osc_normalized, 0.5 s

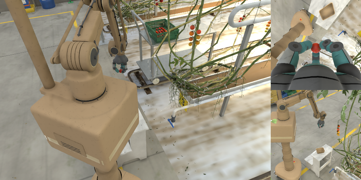R 528 142 1047, -20 -2 -98, 67 -74 -12, 23, tips 0 -22 119, 19 11 118, -19 11 118. Camera -491 -525 1874, 67 37 -65, 44 -90 -6

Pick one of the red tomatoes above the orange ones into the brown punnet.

[0.001, 0.004, -0.310, 0.000, 0.000, 0.000, 0.87, 0.000, 0.000, 0.000, 0.000, 0.000, 0.000, 0.000, 0.000, 0.000]
